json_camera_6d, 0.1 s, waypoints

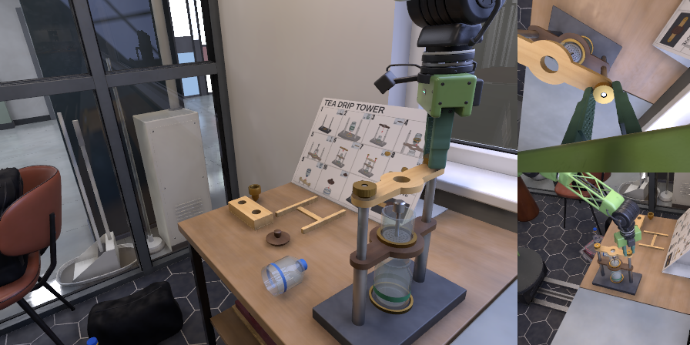R 275 -13 505, 8 93 37, 26 -38 89, 28. Base. Camera 445, -8 -93 -37
{"arm": {"position": [0.275, -0.013, 0.505], "rotation": [-0.963, -0.024, 0.269, 0.258, -0.376, 0.890], "gripper": 0.028}, "base": [0.000, 0.000, 0.000]}

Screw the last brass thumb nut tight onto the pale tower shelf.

{"arm": {"position": [0.275, -0.013, 0.505], "rotation": [-0.832, -0.142, 0.537, 0.550, -0.348, 0.759], "gripper": 0.017}, "base": [0.001, 0.000, 0.000]}
